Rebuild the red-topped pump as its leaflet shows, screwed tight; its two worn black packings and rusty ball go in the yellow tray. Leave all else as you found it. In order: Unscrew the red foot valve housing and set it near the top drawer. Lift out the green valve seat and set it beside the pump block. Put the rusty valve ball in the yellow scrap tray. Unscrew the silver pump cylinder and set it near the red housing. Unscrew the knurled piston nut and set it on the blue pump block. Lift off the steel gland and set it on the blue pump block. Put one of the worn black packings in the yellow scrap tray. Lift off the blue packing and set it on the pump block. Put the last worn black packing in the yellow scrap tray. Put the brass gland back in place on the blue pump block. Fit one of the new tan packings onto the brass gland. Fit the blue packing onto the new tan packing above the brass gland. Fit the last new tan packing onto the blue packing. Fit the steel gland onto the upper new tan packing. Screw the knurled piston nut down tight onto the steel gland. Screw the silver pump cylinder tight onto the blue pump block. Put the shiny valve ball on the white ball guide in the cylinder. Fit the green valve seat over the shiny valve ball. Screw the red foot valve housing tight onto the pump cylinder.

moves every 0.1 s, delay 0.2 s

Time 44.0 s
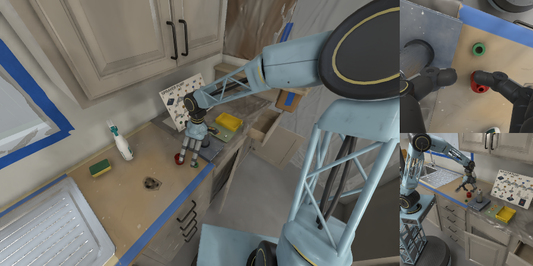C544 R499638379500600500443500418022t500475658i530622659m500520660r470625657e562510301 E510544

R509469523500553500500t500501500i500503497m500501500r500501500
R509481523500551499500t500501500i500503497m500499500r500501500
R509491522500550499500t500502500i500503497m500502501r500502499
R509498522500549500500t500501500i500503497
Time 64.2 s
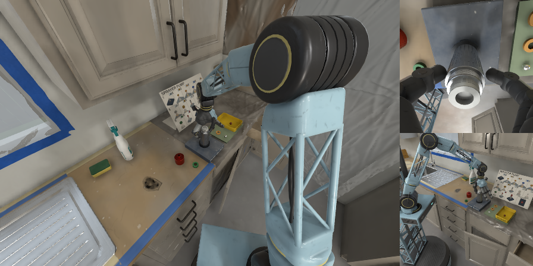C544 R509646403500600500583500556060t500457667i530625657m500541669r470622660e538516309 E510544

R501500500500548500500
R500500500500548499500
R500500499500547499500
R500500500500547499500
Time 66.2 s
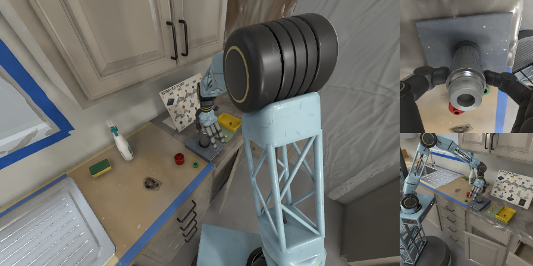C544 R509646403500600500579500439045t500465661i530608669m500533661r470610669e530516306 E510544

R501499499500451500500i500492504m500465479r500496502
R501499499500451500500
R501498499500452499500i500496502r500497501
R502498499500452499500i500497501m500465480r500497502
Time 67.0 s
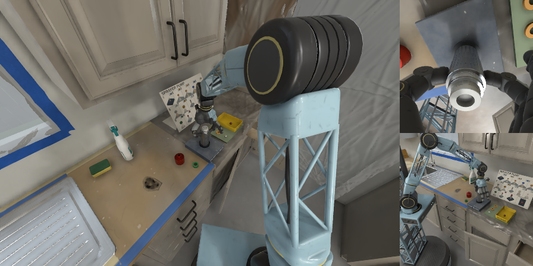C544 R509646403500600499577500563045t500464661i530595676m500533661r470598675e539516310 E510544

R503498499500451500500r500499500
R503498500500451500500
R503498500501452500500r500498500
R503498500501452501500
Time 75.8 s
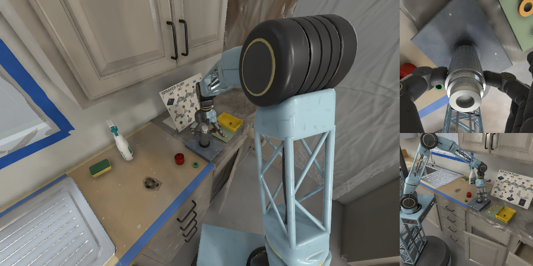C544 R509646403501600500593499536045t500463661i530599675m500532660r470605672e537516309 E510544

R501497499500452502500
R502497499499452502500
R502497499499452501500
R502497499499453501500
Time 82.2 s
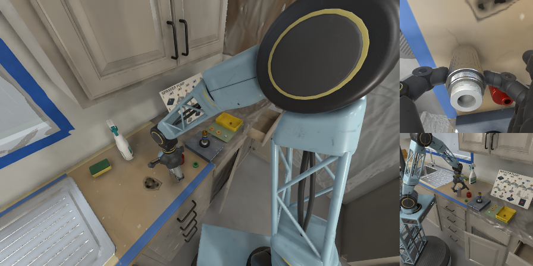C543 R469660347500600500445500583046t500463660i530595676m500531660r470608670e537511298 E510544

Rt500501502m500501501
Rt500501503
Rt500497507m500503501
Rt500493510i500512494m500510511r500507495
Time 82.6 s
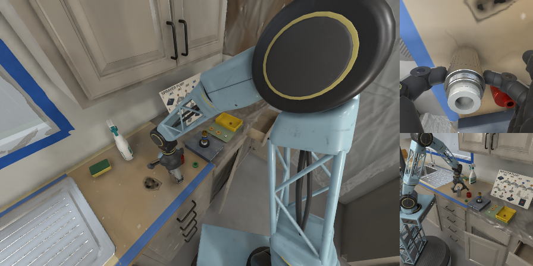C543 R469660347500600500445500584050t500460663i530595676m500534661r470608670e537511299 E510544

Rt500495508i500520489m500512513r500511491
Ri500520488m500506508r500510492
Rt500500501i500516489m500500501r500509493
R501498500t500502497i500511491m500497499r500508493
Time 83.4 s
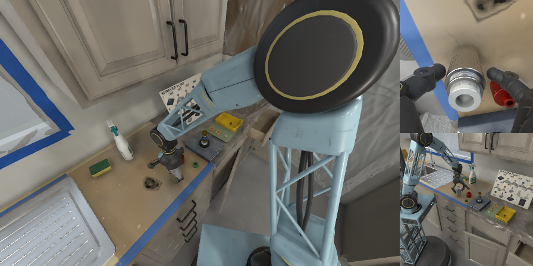C544 R469658347500600500445500583064t500456671i530624657m500543672r470620661e538510297 E510544

R502456503500505500500t500506490m500494491
R505458506499511500500t500509488m500492488
R509466512499521500500t500508491m500496492
R513477518499532500500m500496496
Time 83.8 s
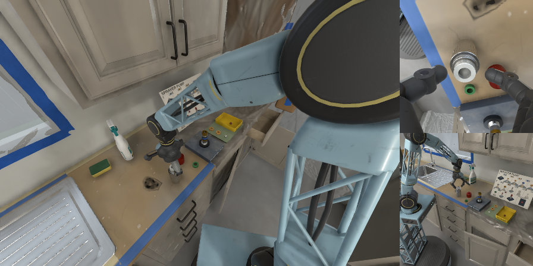C543 R469642348500600500451500587051t500462662i530625657m500536664r470621661e542506287 E510544

R516489523500542499500t500503501m500497499
R519496526500548499500t500504506i500497503m500484494r500501499
R520500528500551499500t500495503i500500499m500498500r500505496
R521500529500552500500t500498499i500501499
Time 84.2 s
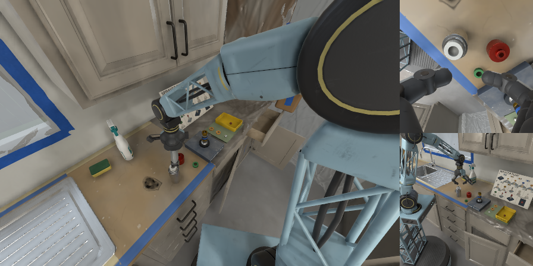C543 R476636357500600500502500600038t500468659i530624658m500529659r470620661e543505285 E510544

R520501528500552500500t500499497i500502498
R520500528500552500500t500503498i500498502m500492497r500502498
R521500528500552499500t500511495i500493506m500481491r500497502
R521500527500552499500t500501500i500501500m500503501r500503497
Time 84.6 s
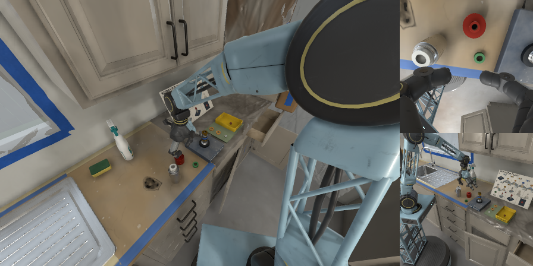C543 R483636368499600499568501573039t500466658i530624657m500529659r470622659e542506288 E510544

R520500527500552499500t500498501m500510504
R520500528500552500500r500508493e499504512
R521501529500552499500r500505496e499504513
R521500529500552499500
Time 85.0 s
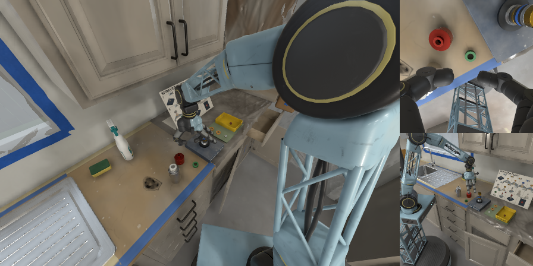C543 R492636379500600499600500509038t500468658i530624657m500530660r470622660e541508293 E510544

R520500528500552499500
R520500527501552499500
R521500528501552499500
R519500526500548500500
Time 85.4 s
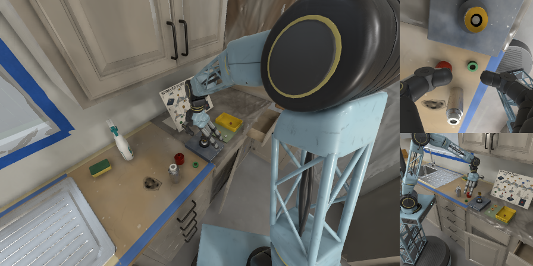C544 R500636390500600499580500441041t500467658i530625657m500531660r470625657e539510298 E510544

R513500518500534500500
R508500510500519500500e490503502
R505500505501511499500e482503497
R503501505500509499500e475504496
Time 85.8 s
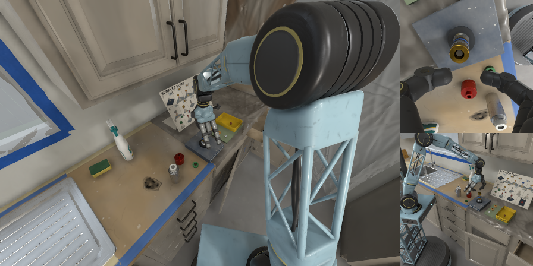C544 R506636398499600499542500409041t500467658i530625657m500531660r470625657e536512301 E510544

R503501505500509500500e472504496
R504500505500510500500e472505496
R505500505500510500500e472506496
R505501506500510499500e470508497
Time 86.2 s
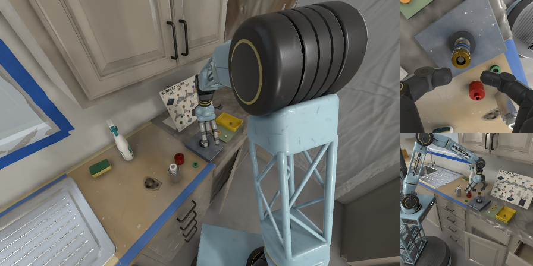C543 R507636400499600499529500404041t500467658i530625657m500531660r470625657e526514300 E510544

R505500507500511499500e467510497
R503500505501509499500e473509498
R501500503500505500500e486505498
Re496501499
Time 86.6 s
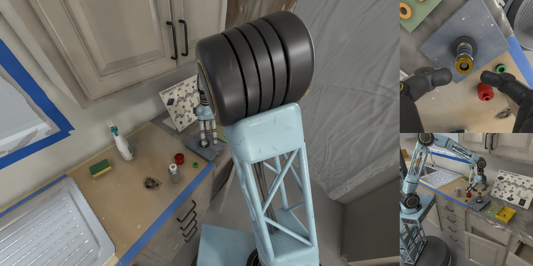C543 R509636403500600500515500401041t500467658i530625657m500531660r470625657e514517299 E510544

R502499500500500500500
hold
R500502499
R500509499e490504501
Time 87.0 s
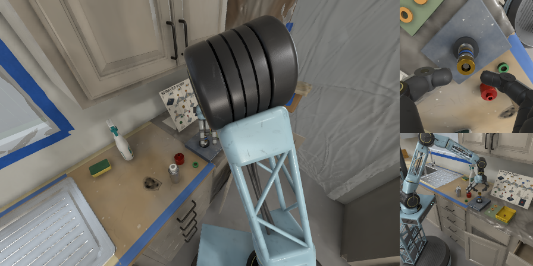C543 R509636403500600500514500401041t500467658i530625657m500531660r470625657e513518298 E510544

R500516499e482508502
R499521499e478511503
R500521500t500505500m500498500e479512503
R501514500t500508500m500495500e483510502
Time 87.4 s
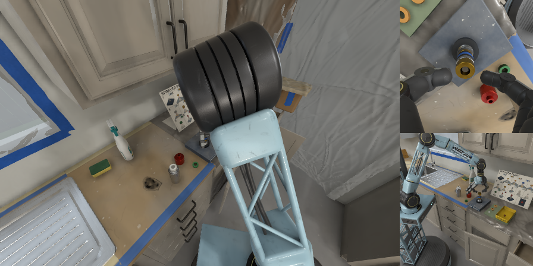C543 R509641403500600500514500401041t500467658i530625657m500531660r470625657e508520299 E510544

R500507500t500507500e488506500
R500502499501500500500m500495500
Rt500498500m500495500
Rm500495500
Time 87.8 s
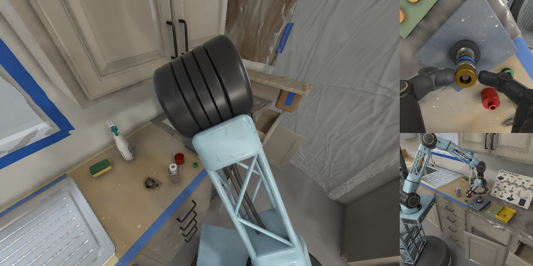C544 R509645403500600500514500401030t500473658i530625657m500526660r470625657e503523300 E510544

Rm500495500
Rt500501499m500499499
Rt500510495i500496504m500486493r500497503
Rt500519491i500493506m500475485r500493506
R500500500500489500500t500523488i500493506m500468479r500493506
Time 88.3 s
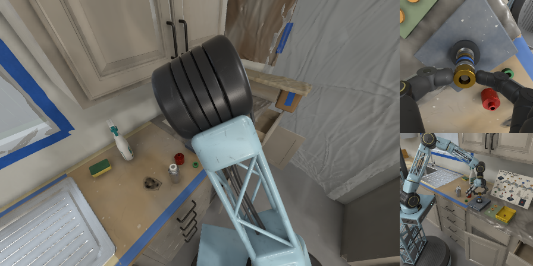C543 R509645402500600500514500401029t500470658i530625657m500522660r470625657e503523299 E510544

R501499500500471500500i500492506r500492506
R501499500500457500500t500523488i500492506m500467479r500492506
R501499500500451500500i500492506r500492506
R501498500500450500500i500492505r500492505
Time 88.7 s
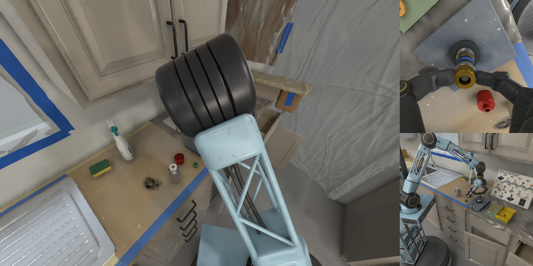C544 R509646403500600500538500407024t500473657i530616664m500521659r470616664e507522301 E510544

R501499500501450500500i500492505r500492505
R501499499501450500500i500492505r500493504
R501499499500450501500t500522488i500492505r500492504
R500499499500450501500
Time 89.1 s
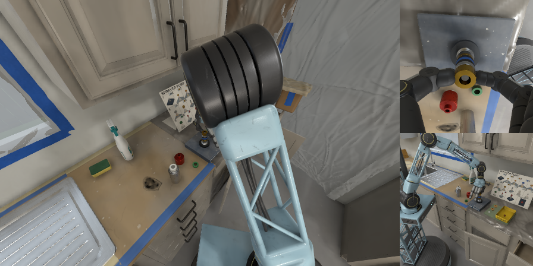C544 R509645403501600500588499452024t500473657i530606671m500521659r470606671e515519302 E510544

R500499499500450501500r500494503
R501499499500450501500r500494503
R501499499500450501500
R501499499500450501500
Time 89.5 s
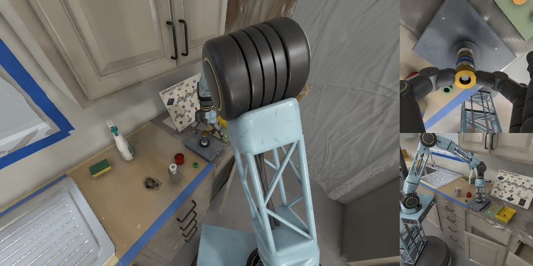C544 R509645403501600500598499520024t500473658i530599675m500521659r470599675e521518304 E510544

R501499499500450501500e513497502
R501499499500450501500
R501499499500451501500
R501499499500452500500
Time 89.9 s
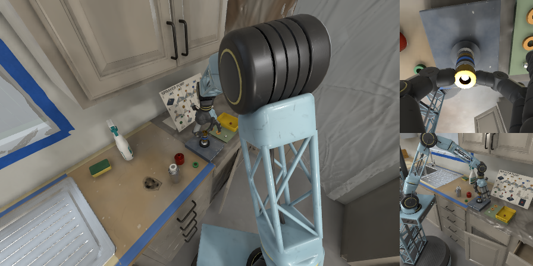C544 R509645403501600500562499578024t500474658i530599675m500521659r470595676e527517306 E510544

R501499499500452500500
R501499499499452500500
R501499499499452501500
R501499499499453501500
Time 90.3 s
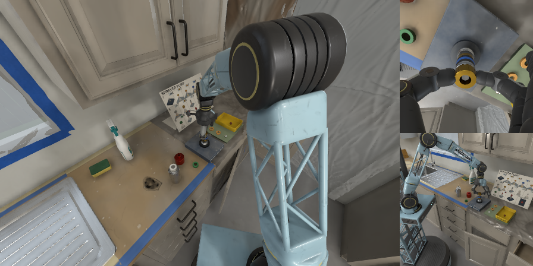C544 R508645403501600501500499600024t500474658i530599675m500521660r470595676e532516307 E510544

R501498499500453500500
R501499499500452500500
R501499499500452500500
R501498499499452500500
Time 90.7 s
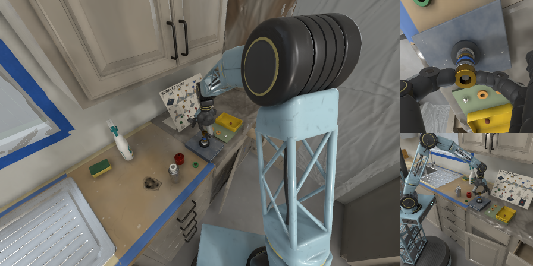C544 R508645403501600501439500579024t500474658i530599675m500521660r470595676e538515308 E510544

R501498499499452500500
R501499499499452500500e509501503
R501498499500452500500
R500498499500452499500m500466477
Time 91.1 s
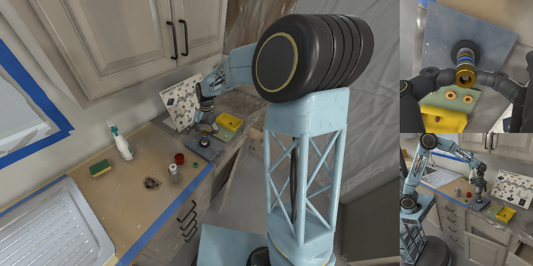C544 R508645403500600500403500523024t500474658i530599675m500522660r470595676e543516310 E510544

R501498499500452500500
R501498499500452500500
R501498499500453500500
R501498499501453499500
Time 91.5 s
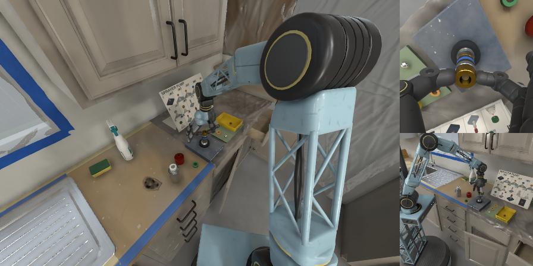C544 R508645403500600500409500458024t500474658i530599675m500522660r470595676e547516312 E510544

R500498499501452500500
R500498499500452500500
R500498499500452500500
R500498499501452500500
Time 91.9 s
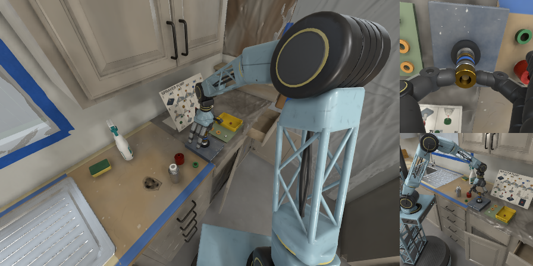C544 R509645403500600500454500411024t500474658i530599675m500521660r470595676e553517314 E510544

R501498499501451500500
R501498499500451500500t500520489m500469479
R500499499500461500500t500509496m500484493e519504507
R500499499500474500500t500499500m500499500e527507510
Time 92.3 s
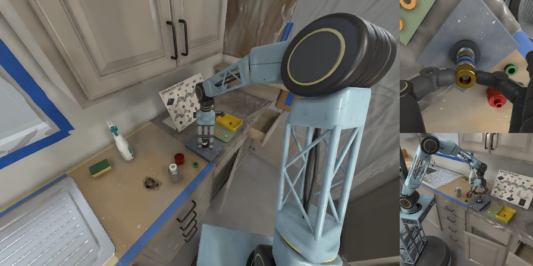C544 R509645403500600500520500402024t500474658i530599675m500521660r470595676e559518316 E510544

R500498498501484500500m500500501e535511513
R500499499500487500500t500500499m500501499e539515515
R500500499500488501500t500500499m500500499e540519517
R500500500500488501500t500500499m500501499e540522519
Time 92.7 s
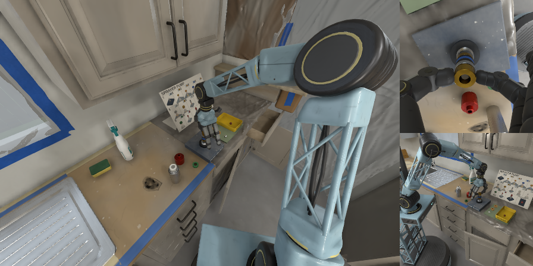C544 R509645403501600500553500415028t500471659i530599675m500523661r470595676e571522321 E510544

R501500499500488500500t500496500i500505497m500506500r500505497e541525520
R501499500500490500500t500495500i500514491m500508500r500517491e534523517
Ri500515491m500506500r500517491
Ri500515490m500502500r500516490
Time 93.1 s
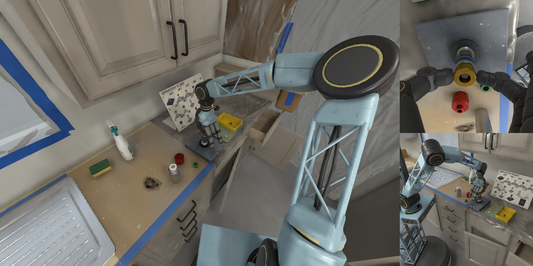C543 R509645403501600500567500426034t500469658i530602674m500526660r470597675e586532329 E510544

R499499499500500500500t500501500i500512490r500512491
R500500500t500502500r500510492
R500500500500502500500i500505496r500508493
R500500500500516500500i500508493
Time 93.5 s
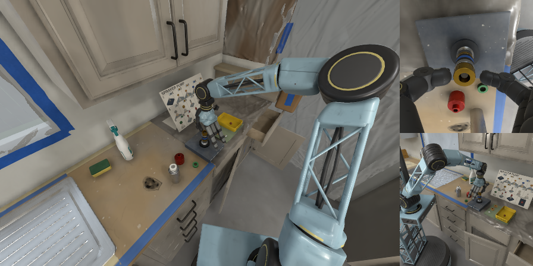C543 R509645403501600500569500428040t500466658i530619662m500530660r470618663e587532330 E510544

R499500500500534500500r500503497
R499500499500546500500i500504496
R499500499500550500500
R500500500500552500500
